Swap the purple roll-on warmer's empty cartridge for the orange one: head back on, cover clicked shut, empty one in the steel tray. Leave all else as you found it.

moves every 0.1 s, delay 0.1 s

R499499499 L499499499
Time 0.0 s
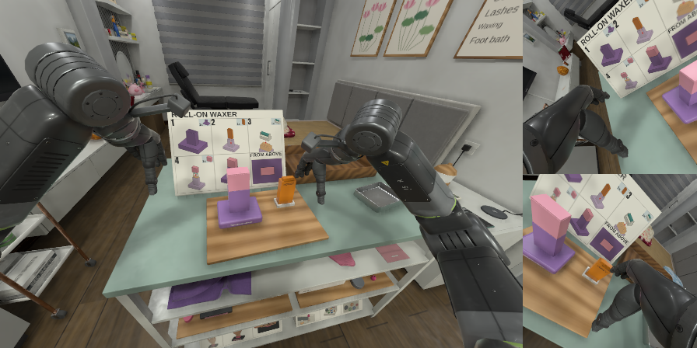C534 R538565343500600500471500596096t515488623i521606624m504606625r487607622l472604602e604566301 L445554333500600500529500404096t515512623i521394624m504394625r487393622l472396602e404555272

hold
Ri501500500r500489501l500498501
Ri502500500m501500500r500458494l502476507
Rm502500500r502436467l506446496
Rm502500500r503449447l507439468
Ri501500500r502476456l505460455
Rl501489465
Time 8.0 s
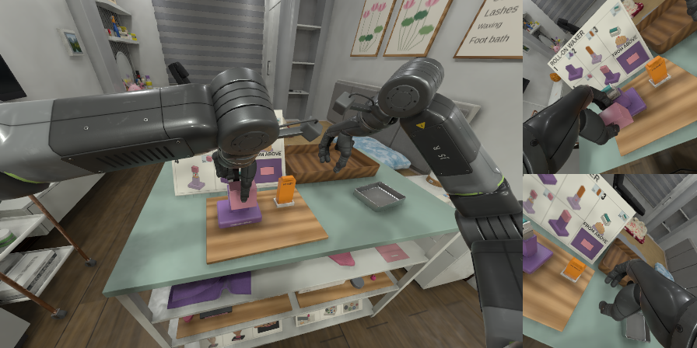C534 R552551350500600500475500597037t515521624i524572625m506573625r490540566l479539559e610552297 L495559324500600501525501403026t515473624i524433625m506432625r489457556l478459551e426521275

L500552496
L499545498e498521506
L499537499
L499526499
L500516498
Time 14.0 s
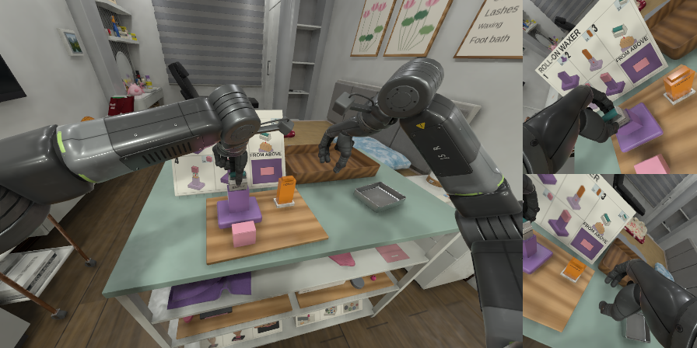C534 R552551350500600500475500597037t515521624i524572625m506573625r490540566l479539559e611552297 L489563346500600500525500403018t516469624i523436625m507436625r490460563l479461557e429527279

R486499498e495493504 L486470492t504465483i498518493m499519491r500500497l500500498e492485493
R472500497e488492510 L473473486t503468485i498517494m498518491r500500497l500500498e479488489
R457500496e478492517 L461480481t503471487i498515495m497517492l500500498e466492485
R446500495e471488521 L454490477t503473489i498514496m498516493r500499497l500499498e458499483
R442500495e467488521 L451496476t502474490i498513496m499514494l500499498e457502478
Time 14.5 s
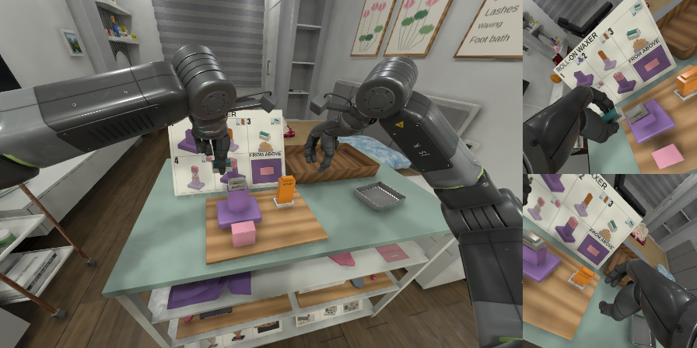C534 R539551349500600500475500597037t515521624i524572625m506573625r490540566l479539559e605550301 L478552341500600500525500403018t516469624i524436625m507436625r490460559l479461554e421521274

R443501496e464486520 L451498475
R443501496e462484518 L452497474t502476491i498512496r500499499l500499499
R444501495e461485516 L452499474m499513494l500499499
R443501495e455490516 L451499475t502477492m499513495r499499499
R443502496e455488513 L452499476r499499499l500499499
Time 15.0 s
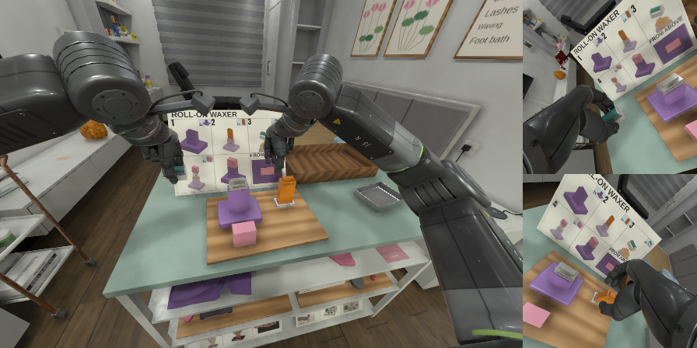C534 R508552347500600500475500597037t515521624i524572625m506573625r490540566l479539559e583541313 L451551328500600500525500403018t516469624i524436625m507436625r490458557l478459551e395524258

R449505496e462486508 L457499478t502475491m499513494
R458508496 L463499480
R474512497 L473498485
R488515498 L482499490
R498510500 L492499495
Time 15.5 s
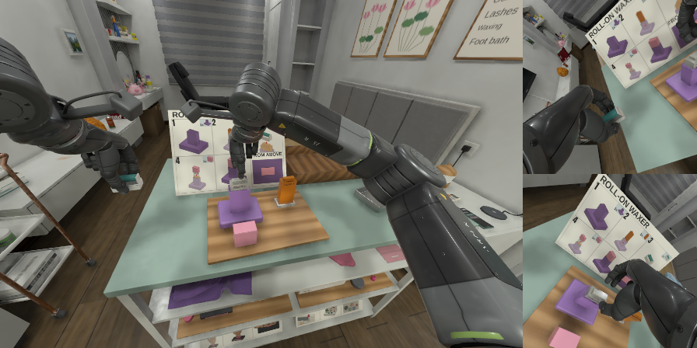C533 R490558346501600500475500597037t515521624i524572625m506573625r490540566l479539559e570539316 L435551320501600500525500403018t516470624i524436625m507437625r490458556l478458551e384528246

L498499498t502474490i498512496m499513494r500499500
hold
hold
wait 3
R502499499 L502498500
hold
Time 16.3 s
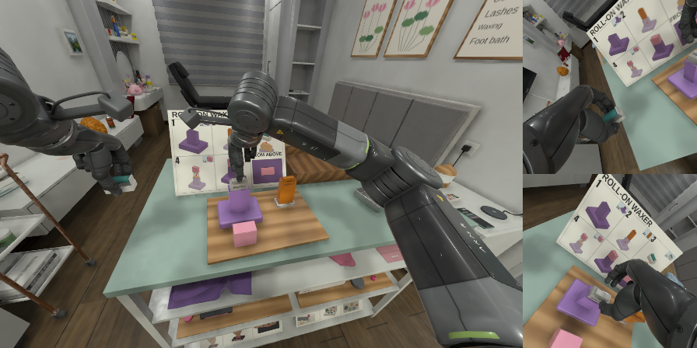C534 R490559347500600500475500597037t515521624i524572625m506573625r490540566l479539559e570539316 L434551319500600500525500403018t516470624i524436625m507437625r490457556l478458551e384529245

hold
L501499499
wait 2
R501509499500499500500
R501518499
R501522499
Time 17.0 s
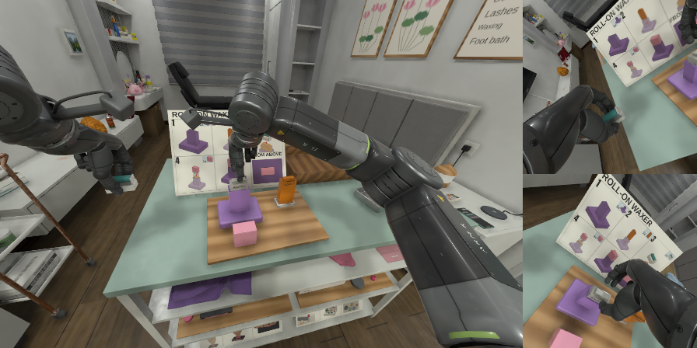C534 R490560346500600500474500597037t515521624i524572625m506573625r490540566l479539559e570540316 L434551319500600500525500403018t516470624i524436625m507437625r490457556l478458551e384528245

R501518499
R501510499
hold
R500499499
hold
hold
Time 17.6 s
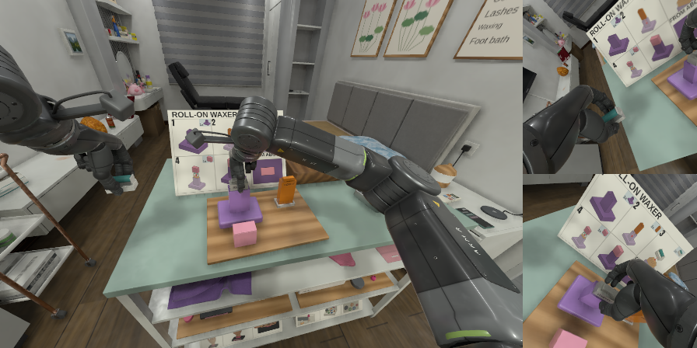C534 R490568346500600500474500597037t515521624i524572625m506573625r490540566l479539559e572544316 L434551319500600500525500403018t516470624i524436625m507437625r490457556l478458551e384528245

Rt500505500i500495500m500495500
Rt500510500i500489500m500490500
Rt500511500i500489500m500489500
Rt500504499i500498499m500498499
Rt502517495i499492497m500494497r500501498l500500498
Rt504532486i498485494m500487493r500500497
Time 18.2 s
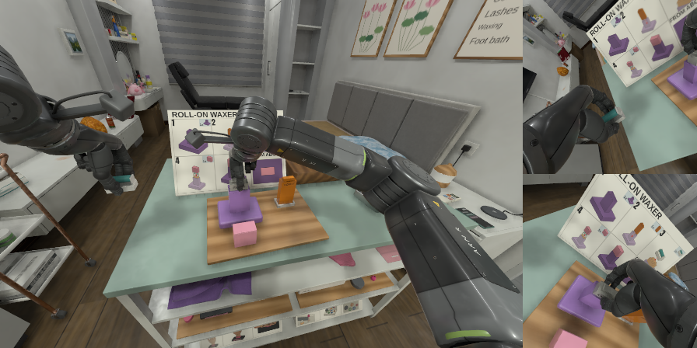C534 R490568346500600500474500597022t515528624i524565625m506565625r490540566l479539559e572544316 L434551319500600500525500403018t516470624i524436625m507437625r490457556l478458551e384528245

Rt505539481i497480492m499482491r500500497l501500497
Ri497479492r500500497l501501497
R501491499i496478491m499480491r500500497
R501477499r500500497l501501498
R500460499r500500497l500500498
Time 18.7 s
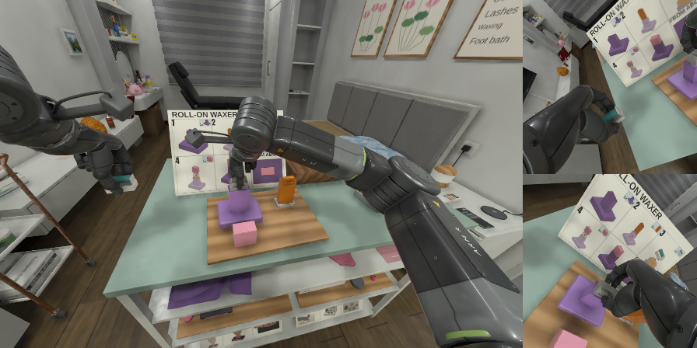C534 R490566346500600500474500597018t515532623i523564625m507564624r490540561l479540555e571542316 L434551319500600500525500403018t516470624i524436625m507437625r490457556l478458551e384528245

R500448499t504536483i498478492m498482492l500500498
R503447500t504535483i499479492m498483492r500501497l500500498
R507453500t504533485i499480493m498484493l500501498
R521466503500501500500t503532485i498482493e511476492
R539480507500503500500t503530487i497483494m499485494r500501499l500501499e530485490
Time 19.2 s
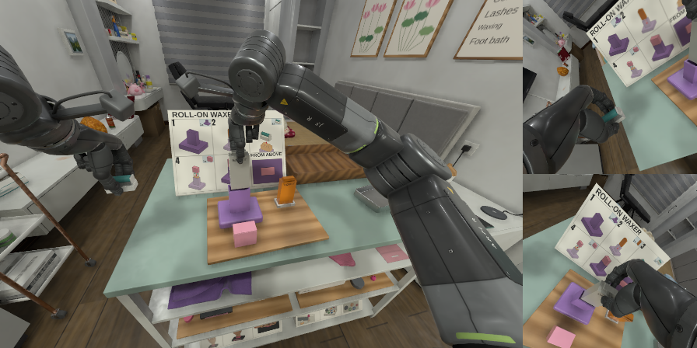C534 R492543347500600500474500597018t515531623i524564625m506564624r490541557l478541552e570529313 L434551319500600500525500403018t516470624i524436625m507437625r490457556l478458551e384529245

R554491511500505500500t503529488m499486494e541499490
R559497512500505500500t503528488i498484494r500501499
R560501512500506500500t503527489r499501499
R559500512500506500500m500487494r499502499
R559500512500506500500
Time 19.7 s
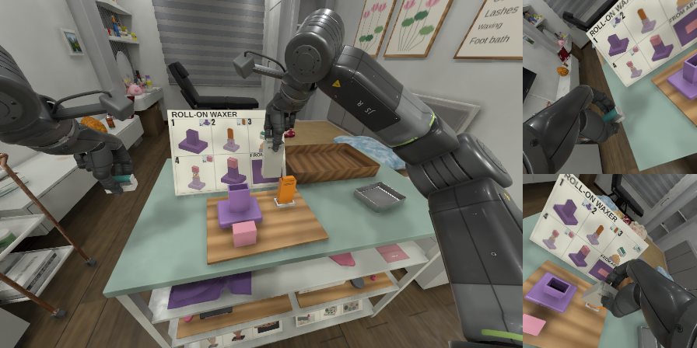C534 R518540352500600500483500598018t515531623i523564625m505564624r490542556l478541551e590531307 L434551319500600500525500403018t516470624i524436625m507437625r490457556l478458551e384528245

R559499512500506500500
R560501512500506500500t503529488m500486494
R559503512500505499500
R559505512500505499500
R558506512500506500500
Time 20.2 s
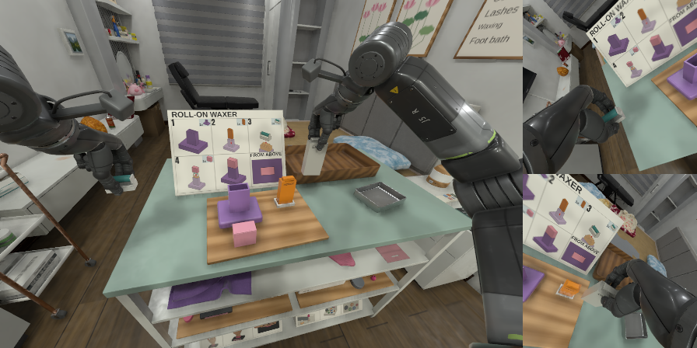C534 R548541359500600500492500600018t515531623i524564625m506564624r490543556l478541551e607537298 L434551319500600500525500403018t516470624i524436625m507437625r490457556l478458551e383528245

R557508511500506500500
R558508511501506499500
R558508511501506499500
R558508512500506500500
R557508512500505500500
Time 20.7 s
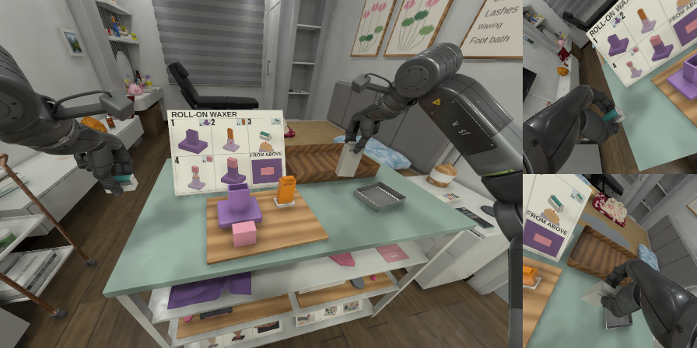C534 R578546365500600500502500600018t515531623i524564625m507564624r490543556l478541551e618542289 L434551319500600500525500403018t516470624i524436625m507437625r490457556l478458551e383528245

R557508511500506500500
R557508511501506499500
R558508511501506499500
R553512510500505500500
R545519508500505500500
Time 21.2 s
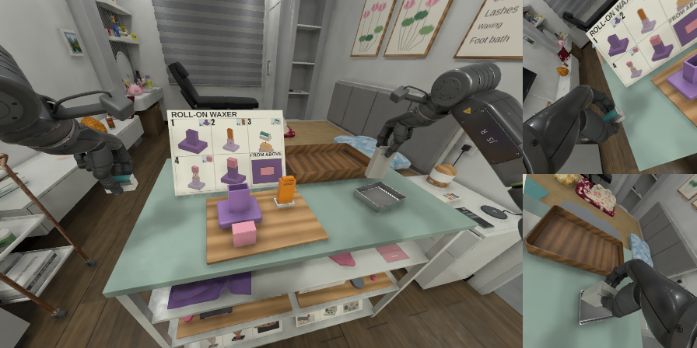C534 R607551372500600500512500599018t515531623i524564625m507564624r490543556l478541551e622545284 L434551319500600500525500403018t516470624i524436625m507437625r490457556l478458551e383528245

R530522506501504499500
R515522502501503499500
R504515500
R499507499
hold
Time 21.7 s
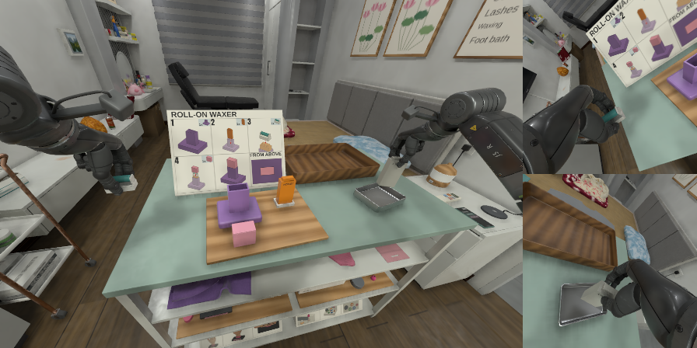C534 R618561374500600500517500599018t515531623i524564625m507564624r490543556l478541551e625547281 L434551319500600500525500403018t516470624i524436625m507437625r490457556l478458551e383529245

hold
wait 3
R498497498
hold
hold
hold
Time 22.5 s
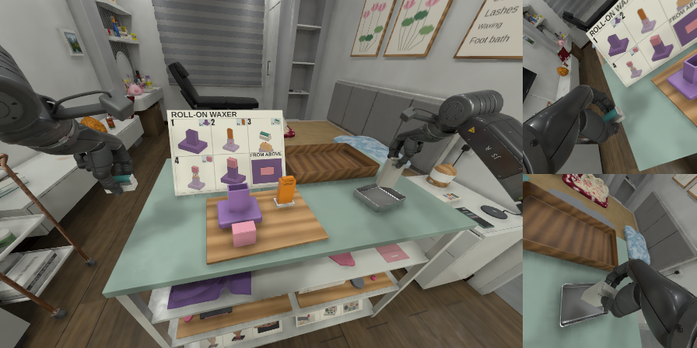C534 R618561374500600500517500599018t515531623i524564625m507564624r490543556l478541551e625547281 L434551319500600500525500403018t516470624i524436625m507437625r490457556l478458551e383529245

R499512499
R499526499
R500534498
R500531498
R500522498
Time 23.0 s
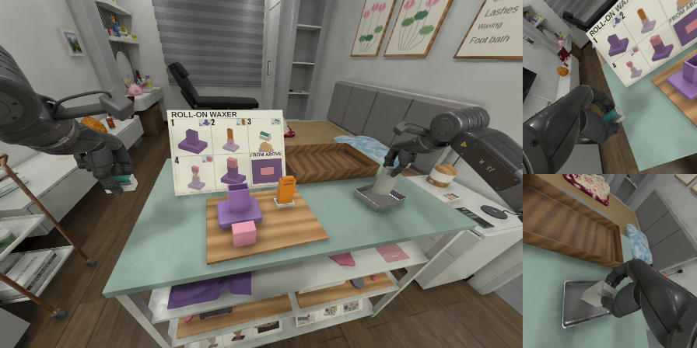C534 R618571374500600500517500599018t515531623i524564625m507564624r490543556l478541551e627550278 L434551319500600500525500403018t516470624i524436625m507437625r490457556l478458551e383529245

R499513499
R499505499
hold
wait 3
Rt502522492i499488496m499489496
Rt501508498i500496499m500496499
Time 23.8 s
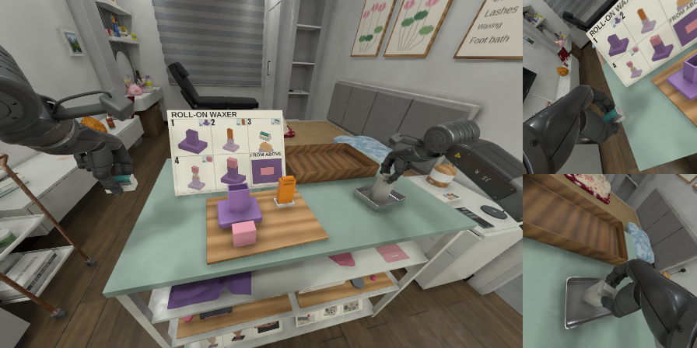C534 R618577374500600500517500599018t515531623i524564625m506564624r490543556l478541551e628551276 L434551320500600500525500403018t516470624i524436625m507437625r490457556l478458551e383529245

Rt500499500i500501500m500501500
Rt500499500m500501500
Rt500499500i499502500m500502500
Rt500498500i500502500m500502500
Rt500494500i500506500m500506500r500499501l500499501
Rt500492500i500507500m500507500l501498503
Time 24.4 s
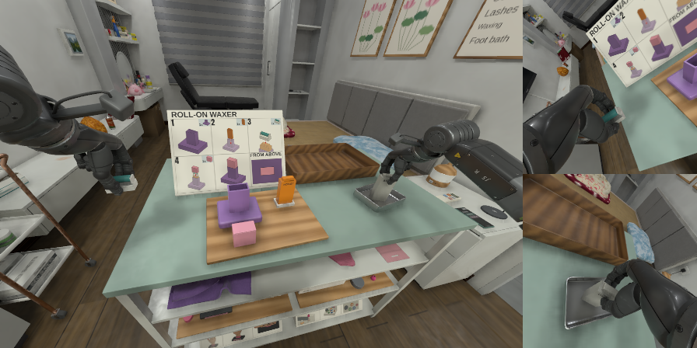C534 R618577374500600500517500599025t515527624i524567625m506567625r490543556l478541551e628551276 L434551319500600500525500403018t516470624i524436625m507437625r490457556l478458551e383529245

Rt500494500i500505500m500505500r500498506l501498505
Rr500499504
R499496499r500498507
R499485499r500499505l500500502
R498474499
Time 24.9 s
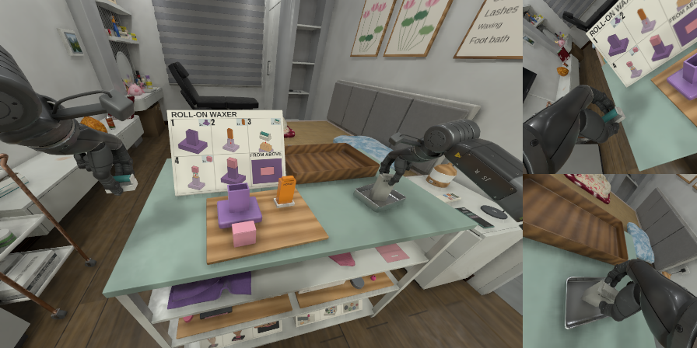C534 R618575374500600500517500599037t515521624i524573625m507573625r490540564l479539556e627551276 L434551319500600500525500403018t516470624i524436625m507437625r490457556l478458551e383529245

R492468498500499500500r500500502l500500502e495491509
R484469496500497500500
R468475494500495500500l501500502
R454485492500493500500
R446492491500493500500
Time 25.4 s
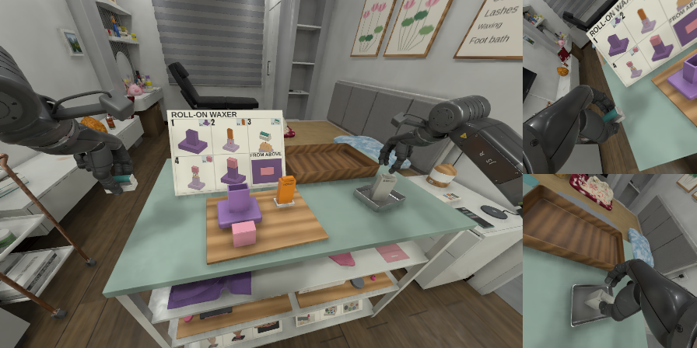C534 R606563373500600500511500599038t515520624i524573625m507573625r490540566l479539559e625548280 L434551319500600500525500403018t516470624i524436625m507437625r490457556l478458551e383529245

R444495491500493500500
R444497491500493500500
R444498491500493500500
R444498491500493500500
R444497491499493500500e485494518
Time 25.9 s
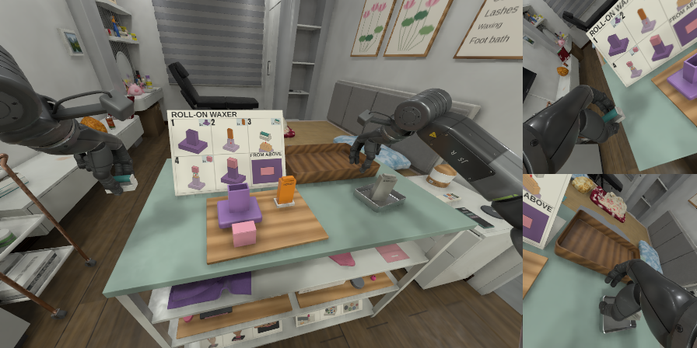C534 R578562369501600500499500600038t515520624i524573625m507573625r490540566l479539559e621547286 L434551319500600500525500403018t516470624i524436625m507437625r490457556l478458551e383529245

R444497491499492501500e484493518
R444497491500492501500
R444497490500493500500
R445497491500493500500
R445497491500493500500
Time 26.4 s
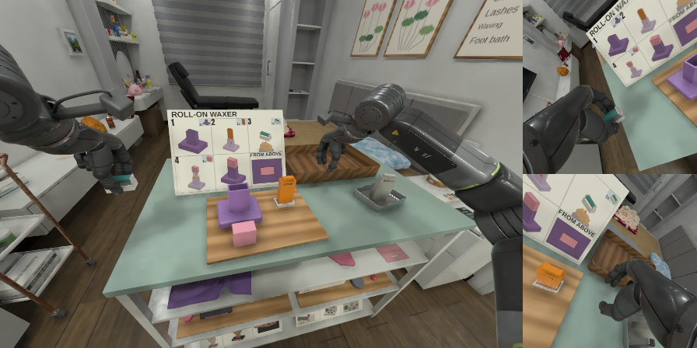C534 R551561365500600500486500599038t515520624i524573625m507573625r490540566l479539559e611544296 L434551319500600500525500403018t516470624i524436625m507437625r490457556l478458551e383528245

R445499491500493500500
R450502491500494500500
R458505493500494501500
R473509495
R487512497501498500500
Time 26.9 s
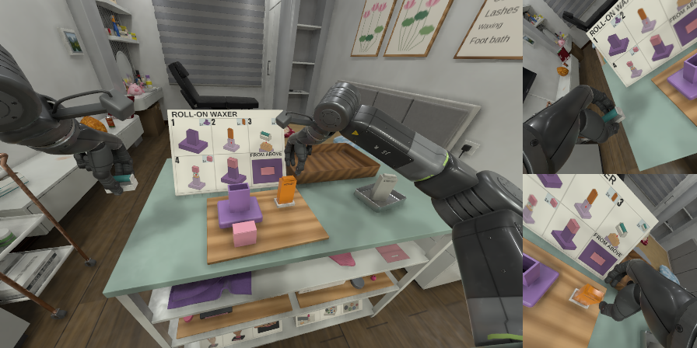C534 R529562362500600500476501597038t515520624i524573625m507573625r490540566l479539559e601543304 L434551319500600500525500403018t516470624i524436625m507437625r490457556l478458551e384528245

R497509498501499500500
hold
hold
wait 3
R500499499
Lt501474490i498513495
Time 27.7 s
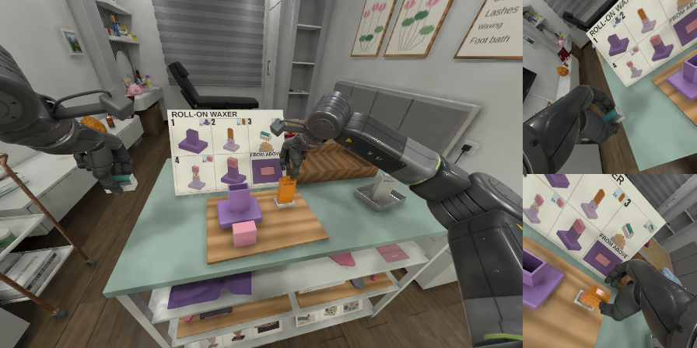C534 R527566361500600500475500597038t515520624i524573625m507573625r490540566l479539559e600545305 L434551319500600500525500403018t516470624i524436625m507437625r490457556l478458551e384528245

R500499499
hold
Lt502473489m499514494
R500499499 Lt503472489i499513496
R500501499
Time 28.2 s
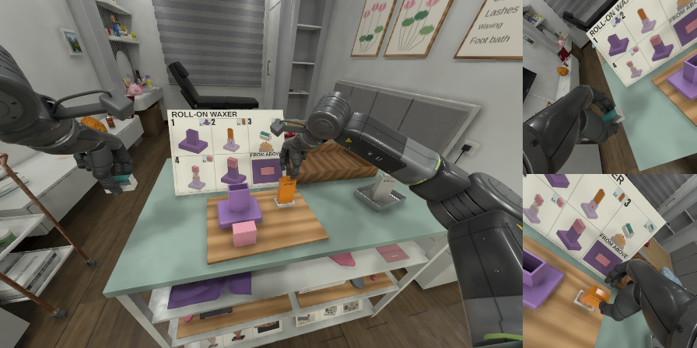C534 R527566361500600500475500597038t515520624i524573625m507573625r490540566l479539559e600545305 L434551319500600500525500403018t515470624i524437625m507437625r490457556l478458551e384528245

R500508499
R500516499
R500520499
R501518499 Lt503474490i498512496
R501510499
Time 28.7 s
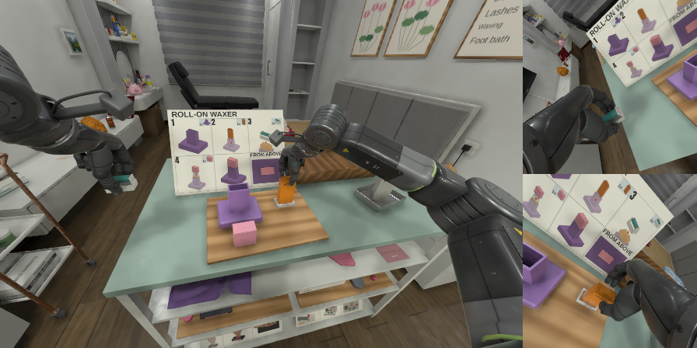C534 R527573361500600500475500597038t515520624i524573625m507573625r490540566l479539559e602548304 L434551319500600500525500403018t515470624i524437625m507437625r490457556l478458551e384528245

R500503499
hold
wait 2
Rt500504500i500495500m500495500
Rt500510500i500490500m500490500 Lt503475491m498513494
Rt500511500i500489500m500489500
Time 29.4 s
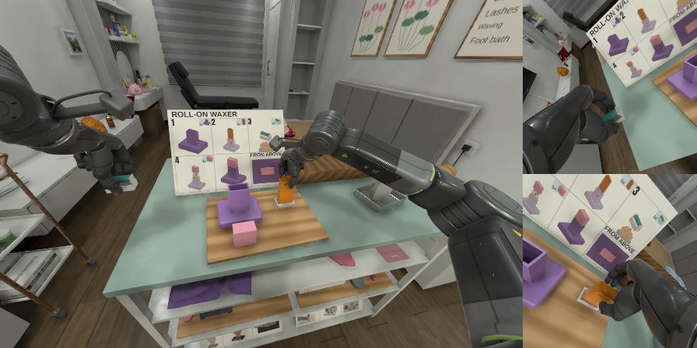C534 R527574361500600500475500597033t515522624i524570625m507570625r490540566l479539559e602549304 L434551319500600500525500403018t515470624i524437625m507437625r490457556l478458551e384528245

Rt500502500i500499500m500499500
Rt502515495i499493497m499494497r500500498l500500499
Rt504531487i498486494m499487493r500500497l500500497 Lt503474490
Rt505539481i497479492m499481491
Rr500500497l501501497
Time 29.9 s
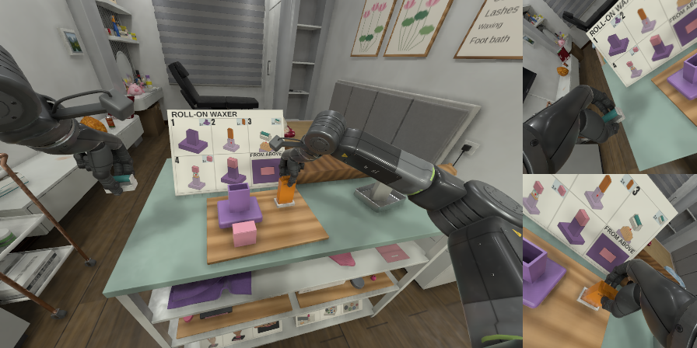C534 R527575361500600500475500597019t515531623i524564625m506564624r490540564l479539558e602549304 L434551319500600500525500403018t515470624i524437625m505437625r490457556l478458551e384528245

R500491499i497478492m499480491r500500497l501501498
R500478499l501501498
R498461498i496479492r500500497l500500498e491481504 Lt503473490i498513496
R496449497t504535483i495481493m498482492l500500498e487475505
R491443495t504533486i496483494m498483493r500501497l500500498
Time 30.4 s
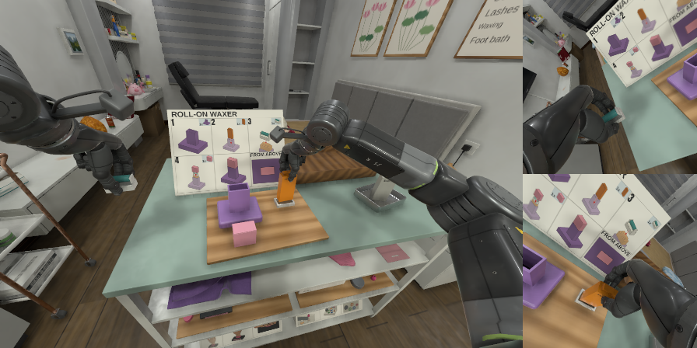C534 R527567361500600500475500597018t515531623i525563625m508564624r490540560l479540554e601545304 L434551319500600500525500403018t515470624i524436625m505437625r490457556l478458551e383528245

R484444492t504530487i498484494m498485493l500501498
R473453488t504529488m499485493r500501498
R462463484t504527490i498486495m499486494r500501498l500501499
R454476480t503526490m499487494l500501499 Lt503474490m500513495
R449487478t503525490i498487495r500501499
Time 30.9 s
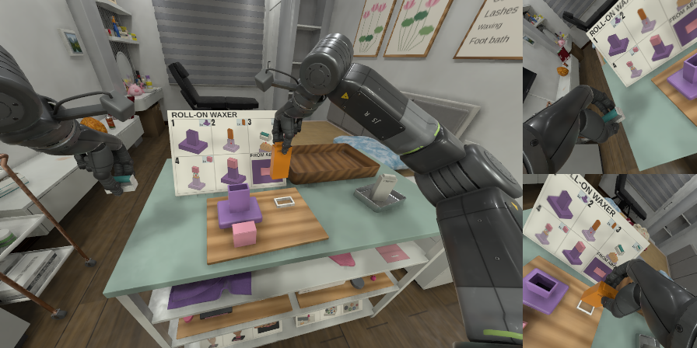C534 R514542356500600500475500597018t515530624i524563625m507564625r490541557l478541551e584530310 L434551319500600500525500403018t515470624i524436625m505437625r490457556l478458551e384528245

R449496479t503525491m499488495r500502499
R452501480t503526490 Lt503475491
R462506483t504528489i498485495m500486494
R476511489t504529488
R489512494
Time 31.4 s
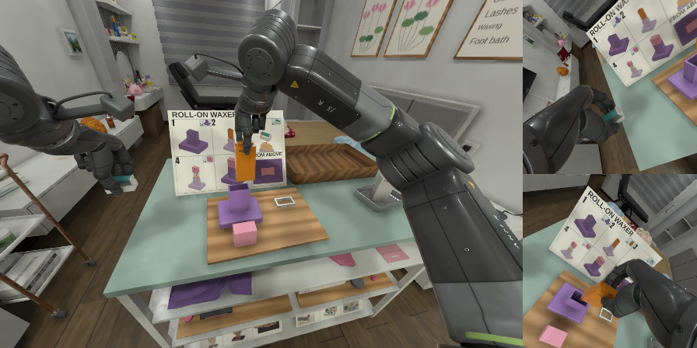C534 R493541348500600500475500597018t515530624i524563625m506564625r490543556l478542551e570527313 L434551319500600500525500403018t515470624i524437625m506437625r490457556l478458551e384528245

R498509498 Lt503476492i498512496m500512495
R500504499
R501501499
hold
hold
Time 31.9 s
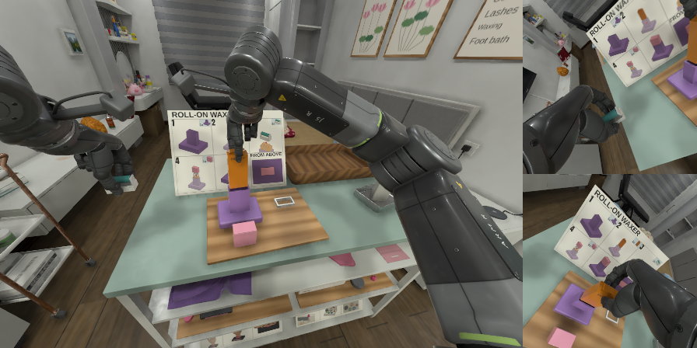C534 R490546347500600500475500597018t515530624i524563625m507564625r490543556l478542551e568528313 L434551319500600500525500403018t516470624i524437625m507437625r490457556l478458551e384528245

Lt502478492i498511496m499511495
hold
hold
Lt502476491i498512496
R502498499 Lt503474491m499512495
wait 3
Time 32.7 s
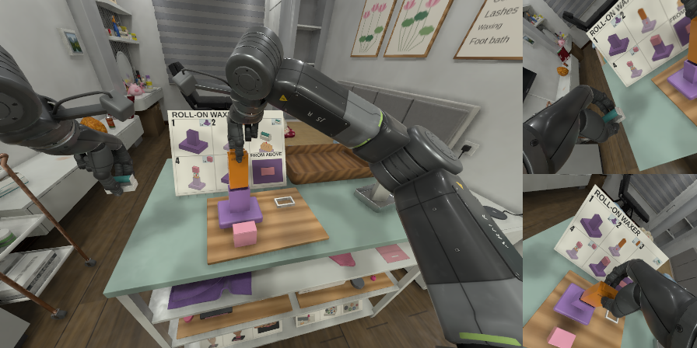C534 R490546347500600500475500597018t515530624i524563625m507564625r490543556l478542551e569528313 L434551319500600500525500403018t516470624i524437625m506437625r490457556l478458551e384528245

R501500499500501500500
R501502499501502500500
R501504499501502500500
R501504499 Lt502476491
R501505500
R501505499
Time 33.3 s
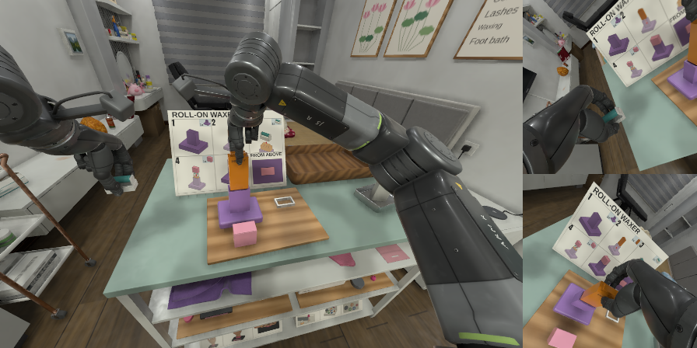C534 R490548347500600501477499597018t515530624i524563625m507564625r490543556l478542551e569530314 L434551319500600500525500403018t516470624i524437625m506437625r490457556l478458551e384528245

R501503499
hold
hold
R501508499
R501518499
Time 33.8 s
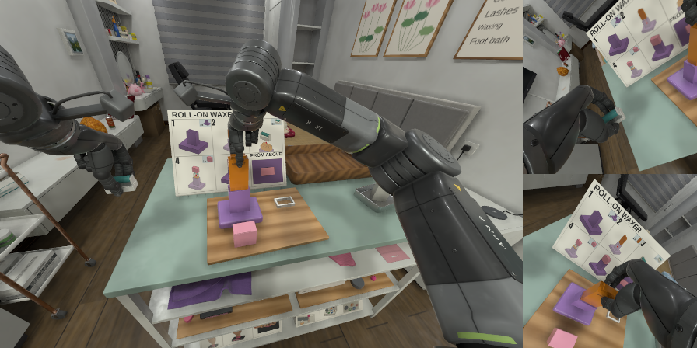C534 R490549347500600501477499597018t515530624i524563625m507564625r490543556l478542551e570531314 L434551319500600500525500403018t516470624i524437625m506437625r490457556l478458551e384528245

R501528499
R500531499
R500529499
R501524499
R501518499
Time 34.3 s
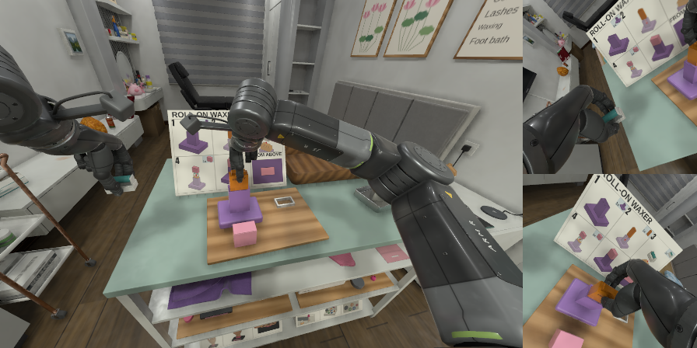C534 R490563347500600501477499597018t515530624i524563625m507564625r490543556l478542551e572538315 L434551319500600500525500403018t516470624i524437625m506437625r490457556l478458551e384528245

R501512499
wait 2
R500501499t503521493i498489497m499490496
Rt501507498i499496499m500496499
Rt500499500i500501500m500501500
Rt500499500i500501500m500501500
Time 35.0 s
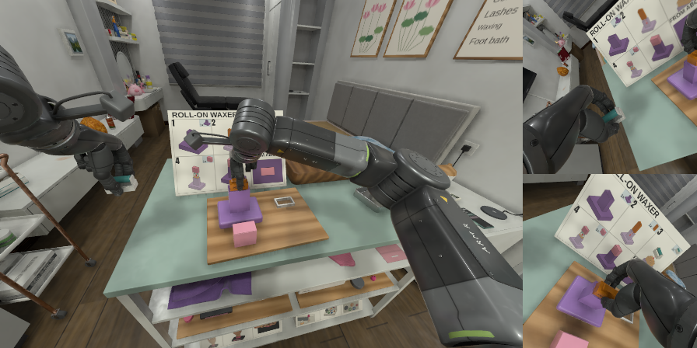C533 R490568347500600501477499597019t515530624i524563625m507564625r490543556l478542551e573540315 L434551319500600500525500403018t516470624i524437625m506437625r490457556l478458551e384529245

Rt500499500i500502500m500502500
Rt500498500i500502500m500502500
Rt500494500i500506500m500506500r500499501l500499501
R501498499t500491500i500508500m500508500r500499502l500500503
R501498499t500493500r500498506l500499504
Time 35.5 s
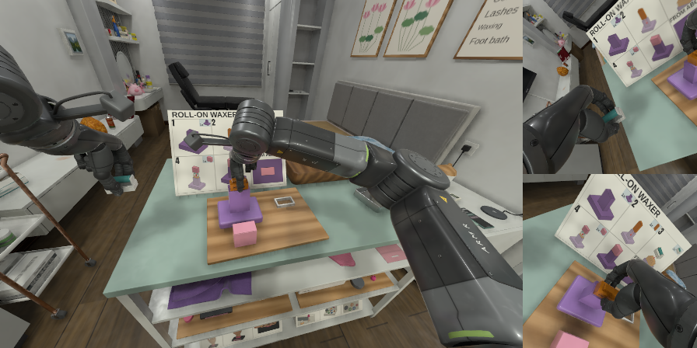C534 R490568347500600501477499597030t515524624i524569625m507569625r490543556l478541551e573540315 L434551319500600500525500403018t516470624i524437625m506437625r490457556l478458551e384528245

Ri500504500r500499504l501497504
R501496499m499501500r500497504l501498505
R501486499r500498504l500500503
R502473499l500500503 L503499500
R509463499 L512499505
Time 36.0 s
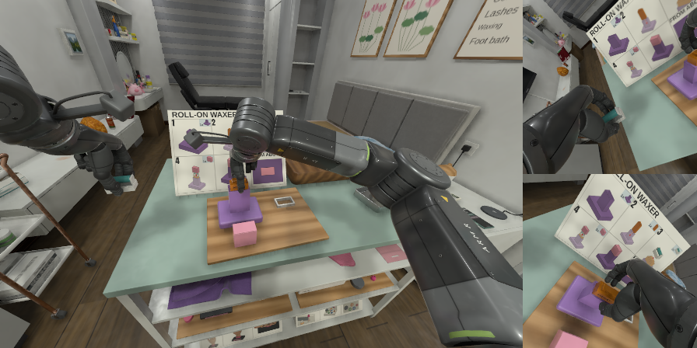C534 R490565347500600501477499597040t514519624i524574625m506574625r491539563l478540558e572537315 L434551319500600500525500403018t516470624i524437625m506437625r490457556l478458551e384528245

R519462500r500501502 L524500511
R535471502 L538501517
R549482503 L547501521
R556492502499499500500 L551501523e536491534
R558496502 L552501524e541489533
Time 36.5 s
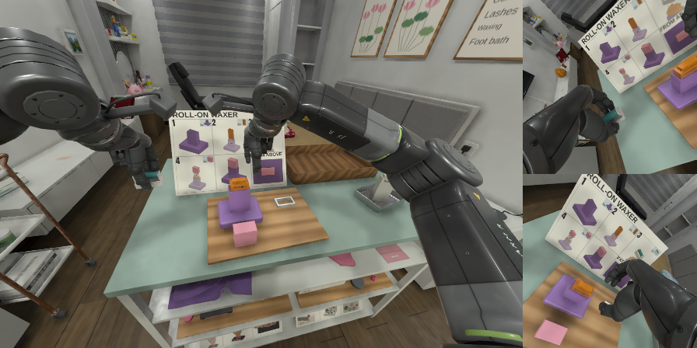C534 R506551348500600501477499597040t514519624i524574625m506574625r491540566l478539559e586534310 L450552327500600500525499403018t516470624i524437625m506437625r490457556l478458551e397525259

R557499502 L551500523
R556499502 L549501523
R555498501500499500500 L549501523
R554499501 L548503522
R550499501 L545505520501500500500
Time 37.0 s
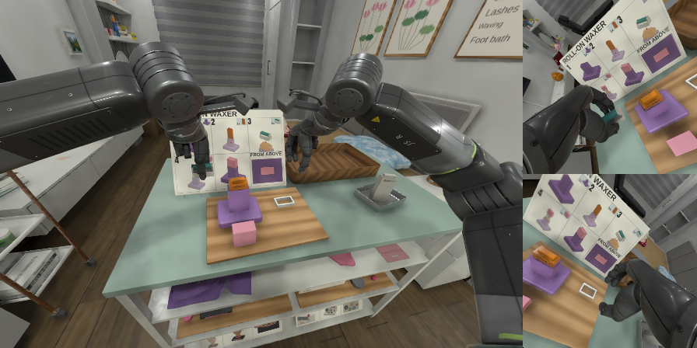C534 R531551348500600501476499597040t514519624i524574625m506574625r491540566l478539559e604539301 L473553338500600499525499403018t516470624i524437625m506437625r490457556l478458551e414522271

R543499501 L539507518e541500515
R532498500 L526511512
R522498500 L513513506
R510499499 L503511502
L500506500
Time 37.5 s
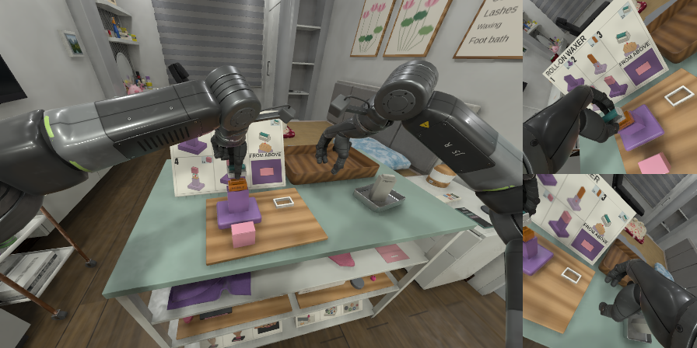C533 R552552350500600500476499597040t514519624i524574625m506574625r491540566l478539559e616543291 L489559347500600500525500403018t516470624i524437625m506437625r490457556l478458551e430525278

hold
L500500498
hold
hold
hold
